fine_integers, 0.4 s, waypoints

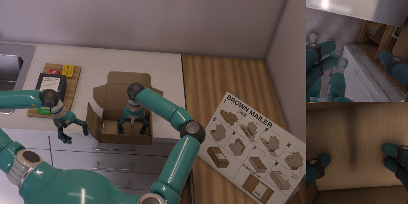R 526 7 929, 0 1 -100, -32 95 1, 71, tips 0 -45 145, 12 41 146, -12 45 147. L 389 202 941, 15 -38 -91, 49 -77 41, 58, tips 0 39 146, 12 -36 147, -12 -36 147. Base. Camera -598 -361 2246, 70 18 -69, 33 -94 9
52644,665,92890,-5129,30933,211,7127,0,-4519,14525,1151,4117,14639,-1152,4520,14671,38877,20202,94135,26187,7312,554,5840,0,3905,14587,1151,-3643,14691,-1152,-3648,14660,0,0,0

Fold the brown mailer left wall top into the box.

52558,698,91698,-5119,31005,2,7329,0,-4204,14621,1152,5151,14735,-1151,4474,14772,41875,18374,99400,27805,5593,756,5609,0,3786,14580,1151,-3600,14676,-1151,-3607,14646,-3,8,3
